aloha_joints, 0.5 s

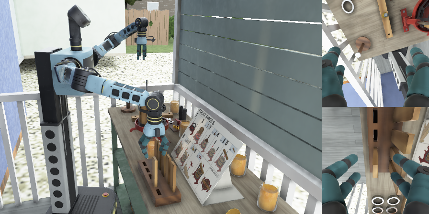R joints 102 60 -120 55 -73 78 152, 522 -528 186, -1 0 -100, 94 34 -1, 57, tips 19 -37 131, 19 37 131, -19 36 131, -19 -36 131. L joints 131 72 -98 107 -67 116 -51, 386 336 437, 0 0 -100, 0 -100 0, 112, tips 19 66 131, 19 -66 131, -19 -66 131, -19 66 131. Torso joints 756. Base. Camera 573 -1519 742, -2 94 -34, 100 3 2
[2.287, 1.249, -1.706, 1.859, -1.177, 2.017, -0.883, 1.00, 0.019, 0.066, 0.131, 0.019, -0.066, 0.131, -0.019, -0.066, 0.131, -0.019, 0.066, 0.131, 1.783, 1.040, -2.096, 0.957, -1.278, 1.364, 2.647, 0.51, 0.019, -0.037, 0.131, 0.019, 0.037, 0.131, -0.019, 0.036, 0.131, -0.019, -0.036, 0.131, 0.756, 0.000, 0.000, 0.000]

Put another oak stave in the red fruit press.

[2.287, 1.249, -1.706, 1.860, -1.177, 2.018, -0.883, 1.00, 0.019, 0.066, 0.131, 0.019, -0.066, 0.131, -0.019, -0.066, 0.131, -0.019, 0.066, 0.131, 1.726, 1.032, -2.094, 0.943, -1.266, 1.311, 2.638, 0.51, 0.019, -0.036, 0.131, 0.019, 0.037, 0.131, -0.019, 0.036, 0.131, -0.019, -0.036, 0.131, 0.756, 0.000, 0.000, 0.000]
